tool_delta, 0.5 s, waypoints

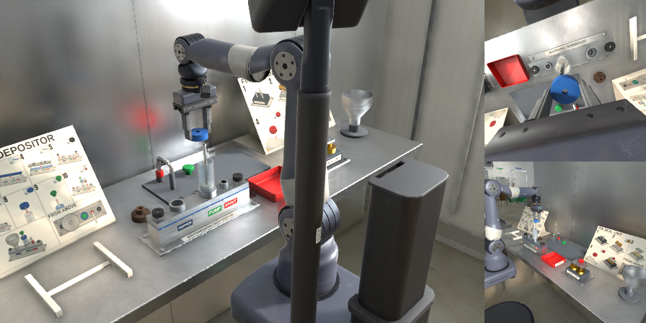R -131 478 1137, 1 100 0, -74 1 -67, 53. Base. Camera 1647, -1 45 89, 100 2 0

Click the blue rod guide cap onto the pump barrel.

R525500512500500500491 B500500500
